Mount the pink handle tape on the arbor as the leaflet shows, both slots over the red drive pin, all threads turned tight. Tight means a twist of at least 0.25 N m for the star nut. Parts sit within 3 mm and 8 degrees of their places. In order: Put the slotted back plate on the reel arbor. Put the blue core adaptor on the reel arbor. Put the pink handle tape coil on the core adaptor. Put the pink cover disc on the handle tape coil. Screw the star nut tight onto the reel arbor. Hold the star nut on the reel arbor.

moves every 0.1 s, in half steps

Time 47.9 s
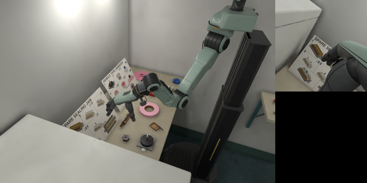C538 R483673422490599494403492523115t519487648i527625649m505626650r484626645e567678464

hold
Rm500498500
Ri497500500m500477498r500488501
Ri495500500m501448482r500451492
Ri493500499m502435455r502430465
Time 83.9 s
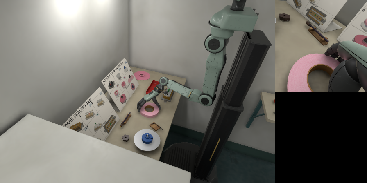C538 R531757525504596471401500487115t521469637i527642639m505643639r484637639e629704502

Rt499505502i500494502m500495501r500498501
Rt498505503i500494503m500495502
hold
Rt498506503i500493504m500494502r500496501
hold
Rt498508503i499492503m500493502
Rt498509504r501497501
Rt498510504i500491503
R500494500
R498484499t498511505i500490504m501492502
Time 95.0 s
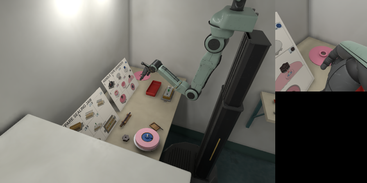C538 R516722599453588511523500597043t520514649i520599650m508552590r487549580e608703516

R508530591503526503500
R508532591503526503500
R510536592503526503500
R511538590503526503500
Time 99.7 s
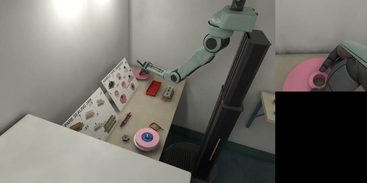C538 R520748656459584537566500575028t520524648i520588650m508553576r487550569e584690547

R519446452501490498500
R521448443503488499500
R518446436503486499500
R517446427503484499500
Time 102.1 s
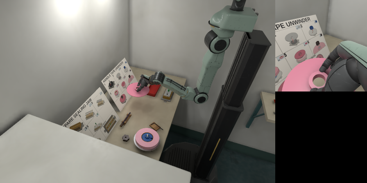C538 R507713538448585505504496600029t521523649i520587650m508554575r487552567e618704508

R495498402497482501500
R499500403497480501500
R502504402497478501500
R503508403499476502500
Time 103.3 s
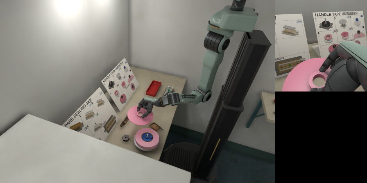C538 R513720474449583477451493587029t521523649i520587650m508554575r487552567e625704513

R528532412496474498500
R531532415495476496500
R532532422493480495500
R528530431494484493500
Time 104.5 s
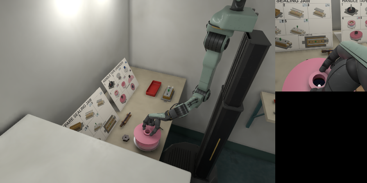C538 R523732447459584463433500574029t521523649i520587650m508554575r487552567e623704513

R500522500
R502530501499500497500
R502532501
R500528500
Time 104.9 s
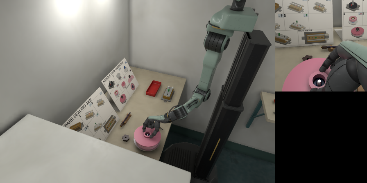C538 R523738447461584463432501574029t521523649i520587650m508554575r487552567e624704514

R500520500
R500512500
hold
hold
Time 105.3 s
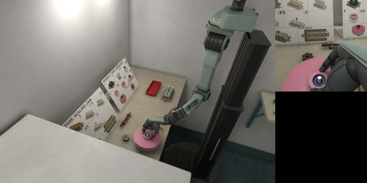C538 R523741447461584463432501574030t521522649i520588650m508554575r487552567e624704514

hold
R500500500t501507499i501493499
Rt500501500i500500501
Rt500499500i500501500
hold
Rt500499500i500501500
Rt500499500i500501500
Rt500495500i500505500m500500501r500500501
Ri500507500m500499506r500498505
Rt499497500i500507500m500497509r500497508
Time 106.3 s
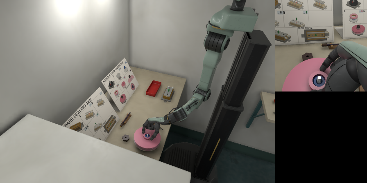C538 R523741447461584463432501574036t520518649i520593650m508554577r487551569e624704514

Ri499505500m500498509r500497508
Ri499504500m500500507r500499506
Rm500501505r500500504
R502496501t500497500i500505499m500500504r500500503
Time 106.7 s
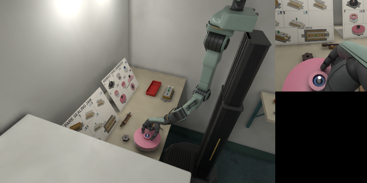C538 R523741447461584463432501574039t520517649i519598650m508553587r487549578e624704514

R503488503i500505499m500500502
R502472505i500501500m500500501
R501452507503498499500i500498501
R493442510505492498500t500503500i500495501
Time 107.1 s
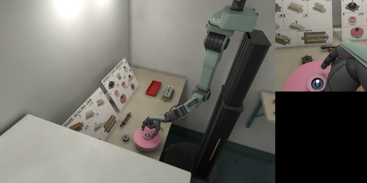C538 R524735448462585463432501573043t520514649i519601650m508552589r487548579e624704514

R475444511507482494500t500504500
R458454510510476493500t500513499i501488499m500500498r500500498
R445466511512472492500t500501500i500498500m500500501r500500501
R441476511512468492500t500505499i501493499m500500499r499500500
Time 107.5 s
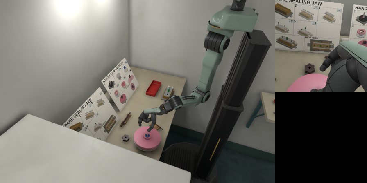C538 R516725451472589463420500560030t520523648i520591650m508552588r487548578e621704509

R441482511514468493500t500494500i500504500m500500501r500500501
R443490510514468493500t500496500
R446498509513468495500
R448504510515468496500
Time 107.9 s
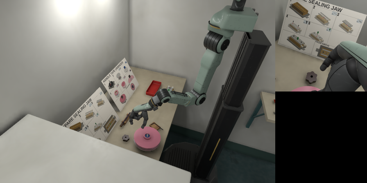C538 R504723453487594467408500538037t520517648i520595650m508552589r487548579e611704503

R449508510517468497500
R454514510517468497500
R459520508517468497500
R463526505516470498500
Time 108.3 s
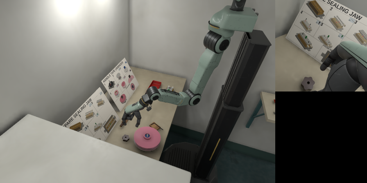C538 R494726456497597478401500514037t520517649i520595650m508552589r487548579e600702500

R467530505516470498500
R472532503515468500500
R478534499514468502500
R486538496514470502500
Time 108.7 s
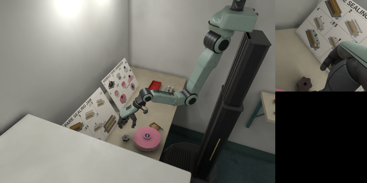C538 R489732457502599488400501493037t520517649i520595650m508552589r487548579e594701499

R492542494514470504500
R495538496513474506500
R499528497509482504500
R501516498504490502500
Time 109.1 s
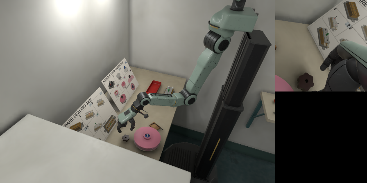C538 R487742456501600500404501471037t520517649i520595650m508552589r487548579e593700499

hold
R500500500
hold
hold
R500508496
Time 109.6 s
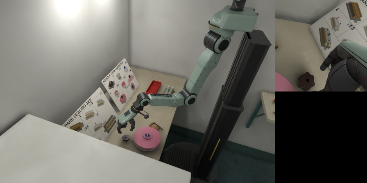C538 R487742456501600500405500470037t520517649i520595650m508552589r487548579e593700499

R500520491
R498534486501500503500
R499542482
R501544487
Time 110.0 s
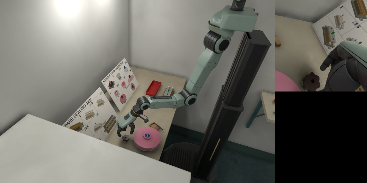C538 R486749453500600500405500470037t520517649i520595650m508552589r487548579e594700498

R500538496
R500530500
R500518500
R500508500
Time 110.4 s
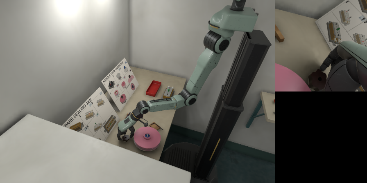C538 R486756453500600500405500470037t520517649i520595650m508552589r487548579e594700498

hold
hold
Rt500503500i500499500
Rt500506500i500495500
Rt500509500i500492500
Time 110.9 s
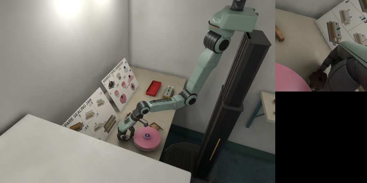C538 R486756453499600500405499470034t520519649i520594650m508552589r487548579e594701498

Rt500511500i500489500
Rt500506500i500493500
Rt500510498i501489498m500500499r500500499
Rt502523494i503476494m500500496r500500496
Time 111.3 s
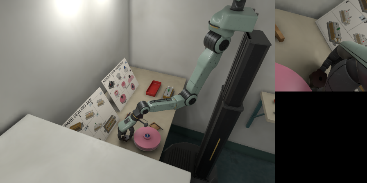C538 R486756453499600500405499470028t519524649i520589650m508552589r487548579e594701498

Rt503534490i505466490
Rm500500496r500500496
Rt503536489i505465489m500500496r500500497
Ri506465489m500500496r500500497
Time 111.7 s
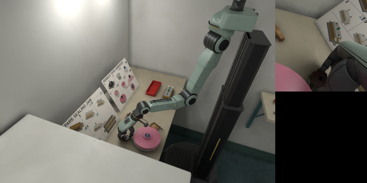C538 R486756453499600500405499470026t519525648i519588650m508553583r487548574e594701498

Rm500500496r500501497
Rm500500496r500501497
R500498500
R500490500m500500497r500501497
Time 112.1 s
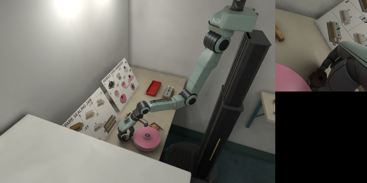C538 R486756453499600500405499470026t518525648i521588650m508553579r487550571e594701498

R501478498500498500500
R500460496500494500500t506535490m500501498r500501498
R499440493500490500500m500501498r500501498
R505426489498486499500
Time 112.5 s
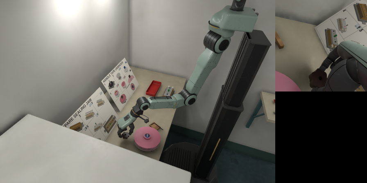C538 R486745451499600500407499464026t518525648i521588650m508554576r487551568e593700498

R515424485498484499500
R534428482499484497500
R551436483499484497500
R566446485500482500500
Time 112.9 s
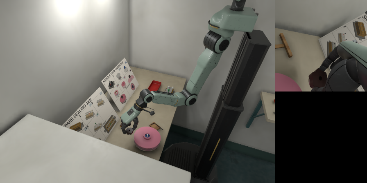C538 R495730448499600499412499453026t519525648i521588650m508554576r487551567e594701498

R573452488500480500500
R579458495503478499500
R581462499503478499500t507535490r500501500
R581470501501480498500
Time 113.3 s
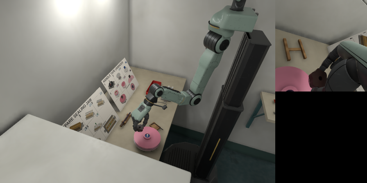C538 R512721446498600500420498440027t520525648i521588650m508554576r487552567e603703501

R575476503501482498500
R559484500501486498500
R538492499499490497500
R515498500
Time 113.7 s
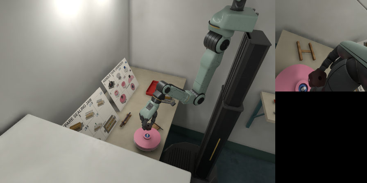C538 R523718447498600500426498433027t522525649i521588650m508554576r487552567e610704504

hold
R500500500501500498500
hold
hold
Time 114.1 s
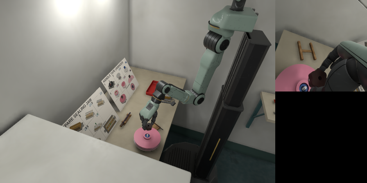C538 R523718447499600500426499433027t522525649i521588650m508554576r487552567e610704504

hold
R500510500
R499524502
R499540502
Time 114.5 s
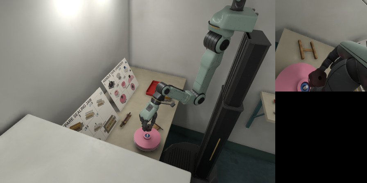C538 R523722447499600500426499433027t522525649i521588650m508554576r487552567e611704504

R499550502
R499550502
R499544502
R502536501
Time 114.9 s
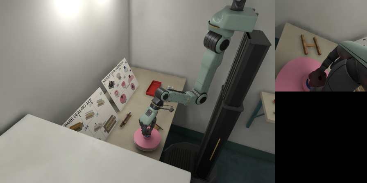C538 R523733447499600500426499433027t522525649i521588650m508554576r487552567e615704506

R502526501
R500516500500498500500
R500510500t503535489
R500504500
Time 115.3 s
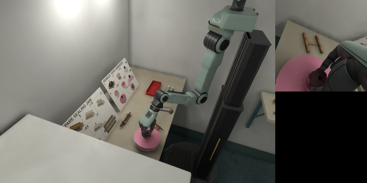C538 R523736447499600500427499432027t522525649i521588650m508554576r487552567e616704507

hold
R500502500
hold
R500502500500504500500
R500502500500526500500
R500502500500550500500
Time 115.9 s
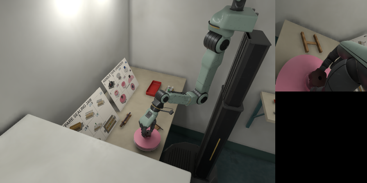C538 R523736447499600500421499438027t521525648i521588650m508554576r487552567e617704507

R500502500500560500500
R500502500500560500500
R498502499500562500500
R498502499500562500500
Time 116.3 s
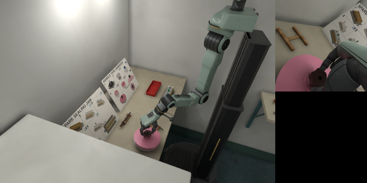C538 R523736447500600500402500479027t521525648i521588650m508554576r487552567e618704507

R498502499502564501500
R498502499502568501500
R498502499500574500500
R497502501500564500500
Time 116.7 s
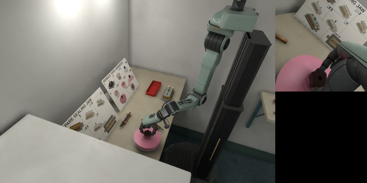C538 R523736447499600499405499530027t520525648i521588650m508554576r487552567e612704501

R497502501502534501500
hold
R497502501501502498500
hold
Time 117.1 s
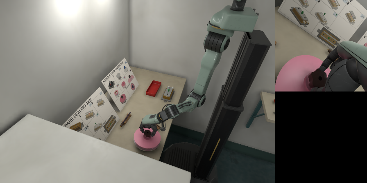C538 R523736447499600500410499544027t520524648i521587650m508554576r487552567e609703498

hold
R498500499
hold
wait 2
Rt504526494i502475494
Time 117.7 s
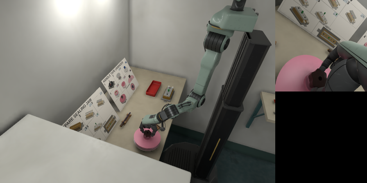C538 R523736447499600500410499544027t520524648i521587650m508554576r487552567e609703497

Rt501508499i500493499
Rt500499500i501500500
Ri501501500
hold
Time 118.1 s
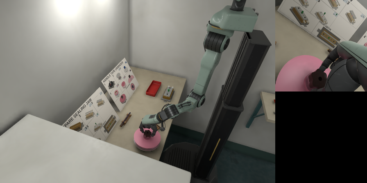C538 R523736447499600500410499544031t520521649i522589650m508554576r487552567e609703497

Rt501500500i500501500
Rt500498500i500503500
Rt500495500i499506500m500499505r500498504
Rm500499507r500498506
Rt500498500i498502500m500501508r500499506
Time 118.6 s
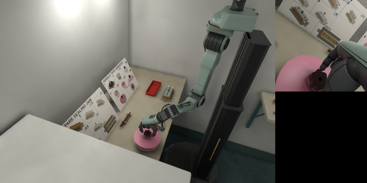C538 R523736447499600500410499544037t519517649i521595650m508553581r487550572e609703497

R509500504t500499500i499501500m500500507r500499507
R537498514500496500500m500500506r500499506
R563498521500494500500m500499505r500498505
R568498510499494497500r500499503
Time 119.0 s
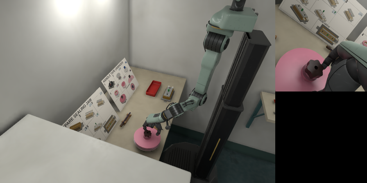C538 R530736449499600500409499542040t520517649i519600650m508553588r487549578e614704502

R559500489499492497500i500495500
R540502465500492500500
R518502449500492500500i501494500
R490500443501492498500
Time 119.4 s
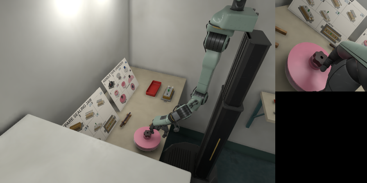C538 R540735443499600500407499537036t520516649i519590650m508552589r487548580e617704504

R465502452499492497500
R448504475499490497500i501506500
R442504503500490500500i500511501
R451504533500494500500i499516501
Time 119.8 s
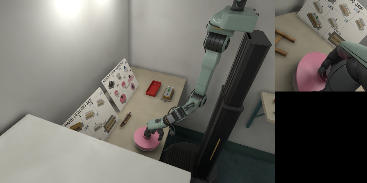C538 R530735437500600500405499530031t519517649i523583649m508552589r487548580e611703498

R464504556500496500500i497520501
R489504574501496498500i495520501
R519504576501496498500i494511499
R543500547499496502500i496501500
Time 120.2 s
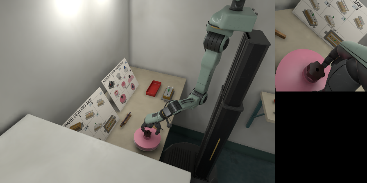C538 R529736451500600500403500526043t519517649i519605650m508552589r487548580e616704505

R552500516499496502500i499495500
R550502487502494501500i501492500
R538504469503492499500i502492500
R518502453499492497500i502492500
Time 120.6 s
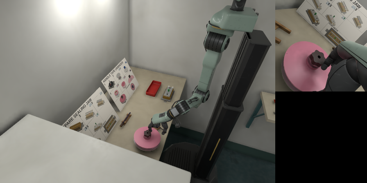C538 R540736449499600500402499522038t519517649i518595649m508552589r487548580e621704511

R497502442499490497500i502495501
R469502447501490498500
R449504467501490498500i501506501
R442504498499492497500i500511501
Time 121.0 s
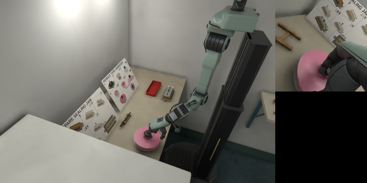C538 R534736438500600501401500515032t519517649i522583649m508552589r487548580e616704504

R444504528498494499500i499515501
R461504555500494500500i497518501
R482504575502496501500i496519500
R514504572500498500500i496505499
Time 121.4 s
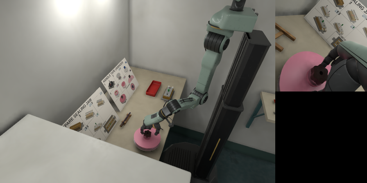C538 R527736449500600500400500510042t519517649i521604650m508552589r487548580e617704506

R535500548500496500500i497499499
R548500519500494500500i498495500
R549500493500494500500i500493500
R539502471502494501500i501492500
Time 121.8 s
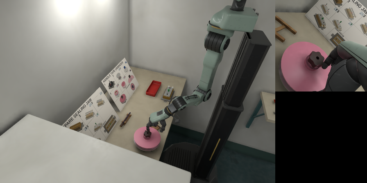C538 R537736453499600500400499506041t520517649i518601650m508552589r487548580e625704514

R525502454500492500500i502491500
R500502441499488497500i502495500
R475504443501488498500i501501501
R451504463501490498500i501507501
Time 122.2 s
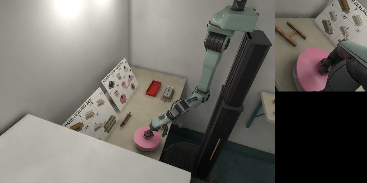C538 R537736442499600500400499499033t519517649i521585649m508552589r487548580e621704511

R440504493499492497500i500511502
R442504527499494497500i499515501
R455502552500496500500i497518501
R477504573502498501500i494518500
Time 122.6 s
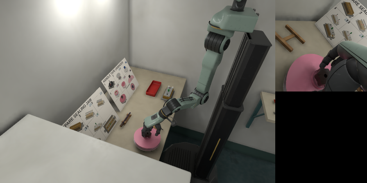C538 R527736446500600500400500493042t519517649i522603650m508552589r487548580e618704507

R505504572500496500500
R533500549500496500500i497498500
R547500523502494501500i499494500
R548502495502494501500i501493500
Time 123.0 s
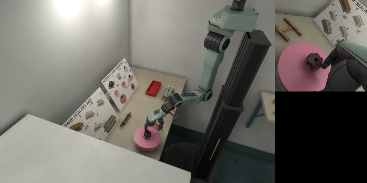C538 R534736455499600500401499489042t519517649i517602650m508552589r487548580e627704515

R542502475500494500500i502492500
R527502453499490497500i502492500
R507502440501488498500i502497500
R478504442501490498500i501503501
